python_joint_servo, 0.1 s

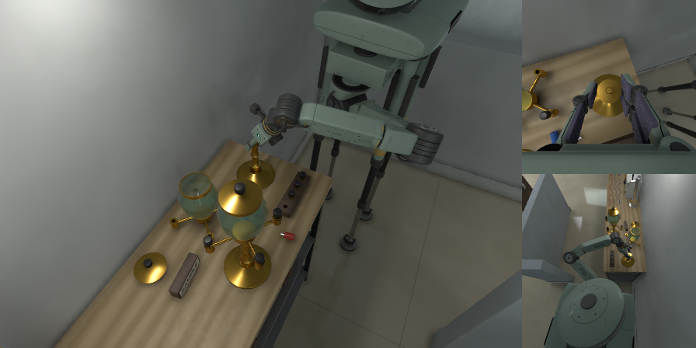R joints -62 107 66 123 44 71 35, 560 -157 161, -9 -54 -84, -99 16 0, 38. Torso joints 604. Base. Camera 1170 336 922, -52 -40 -76, -60 80 -1
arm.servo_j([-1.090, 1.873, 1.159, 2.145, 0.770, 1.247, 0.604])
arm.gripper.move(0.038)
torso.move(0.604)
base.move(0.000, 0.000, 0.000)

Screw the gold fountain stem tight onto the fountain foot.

arm.servo_j([-0.942, 1.797, 1.178, 2.008, 0.737, 1.456, 0.887])
arm.gripper.move(0.029)
